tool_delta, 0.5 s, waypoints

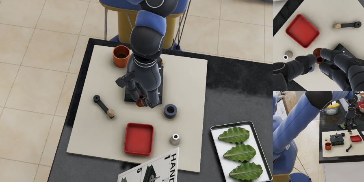R 35 959 558, -1 100 0, -54 -1 84, 6, tips 0 -16 176, 15 12 178, -15 12 178. Camera 1122, 2 86 51, 100 -2 0

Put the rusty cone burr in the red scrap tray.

R540451551500501617494t500506498i500495498m500495499
